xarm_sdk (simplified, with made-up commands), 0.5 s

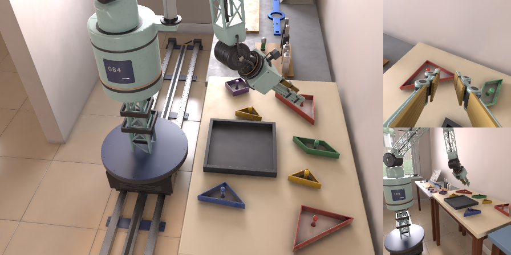R 311 719 144, -33 66 -68, 92 38 -7, 37. Camera 1414 556 1015, -71 -14 -69, -16 99 -4
arm.set_servo_cartesian([311.2, 719.5, 143.6, -173.9, -47.0, 108.2])
arm.set_gripper_position(176)

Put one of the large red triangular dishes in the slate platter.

arm.set_servo_cartesian([253.6, 726.0, 127.1, -179.5, -47.9, 124.4])
